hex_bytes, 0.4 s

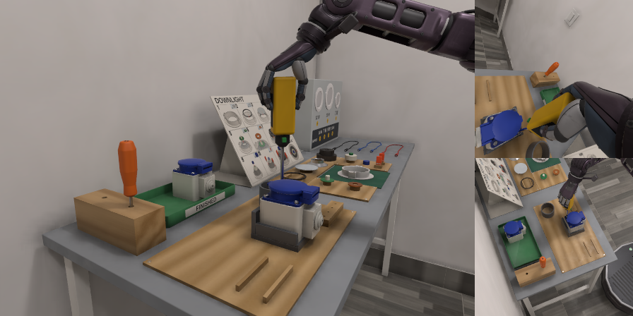R 87 29 578, 1 100 3, -100 1 -1, 37, tips 12 14 104, 17 63 105, 3 64 105, -10 65 102, -23 60 92. Base. Camera 283, 0 23 97, 100 0 0

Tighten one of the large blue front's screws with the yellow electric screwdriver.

7FE804802800800800BB2800800800800800800800800800800800800800800800800800800
